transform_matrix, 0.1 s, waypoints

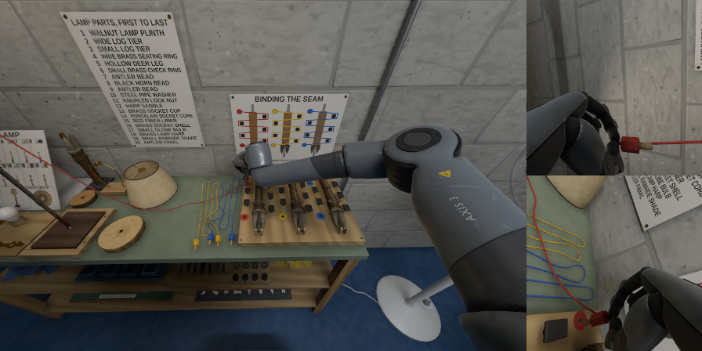R 696 62 831, 38 -20 -90, 65 75 10, 0, tips 17 37 108, 24 51 109, 6 44 69, -13 41 62. L 442 633 1486, 65 71 -28, -70 41 -58, 0, tips 18 -38 107, 24 -52 109, 6 -44 69, -13 -41 61. Base. Head 0 40. Camera 135 0 1285, 77 0 -64, 0 -100 0
right matrix: -0.657 0.652 0.379 0.696 0.628 0.751 -0.204 0.062 -0.417 0.104 -0.903 0.831; gripper: 0.000; thumb: 0.017 0.037 0.108; index: 0.024 0.051 0.109; middle: 0.006 0.044 0.069; ring: -0.013 0.041 0.062
left matrix: 0.298 -0.702 0.647 0.442 -0.575 0.409 0.708 0.633 -0.762 -0.583 -0.282 1.486; gripper: 0.000; thumb: 0.018 -0.038 0.107; index: 0.024 -0.052 0.109; middle: 0.006 -0.044 0.069; ring: -0.013 -0.041 0.061
base: 0.000 0.000 0.000
head: -0.001 0.697

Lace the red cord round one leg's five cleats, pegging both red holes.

right matrix: -0.657 0.652 0.379 0.697 0.628 0.751 -0.204 0.063 -0.417 0.104 -0.903 0.831; thumb: 0.018 0.039 0.107; index: 0.024 0.049 0.108
left matrix: 0.406 -0.687 0.603 0.402 -0.534 0.358 0.766 0.663 -0.742 -0.633 -0.221 1.516; thumb: 0.018 -0.039 0.107; index: 0.024 -0.051 0.107; middle: 0.006 -0.044 0.068; ring: -0.013 -0.042 0.060
base: 0.000 0.000 -0.001
head: -0.013 0.697
